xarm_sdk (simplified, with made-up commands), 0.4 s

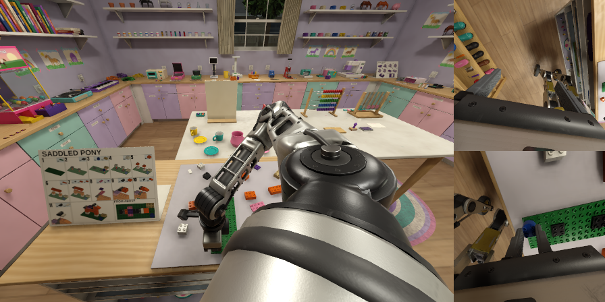R 238 -243 64, 0 0 -100, 57 -82 0, 24. L 351 395 406, 0 0 -100, 0 -100 0, 110. Base. Head -58 36. Camera 86 -74 590, 43 -69 -59, -85 -53 0
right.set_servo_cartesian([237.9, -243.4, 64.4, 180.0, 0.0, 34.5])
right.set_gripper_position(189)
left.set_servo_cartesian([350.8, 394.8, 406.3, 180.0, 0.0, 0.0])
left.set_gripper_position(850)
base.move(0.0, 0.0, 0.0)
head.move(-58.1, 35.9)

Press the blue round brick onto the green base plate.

right.set_servo_cartesian([238.4, -244.5, 53.4, 180.0, 0.0, 35.0])
right.set_gripper_position(3)
left.set_servo_cartesian([350.8, 394.9, 406.3, 180.0, 0.0, 0.0])
head.move(-58.0, 35.9)
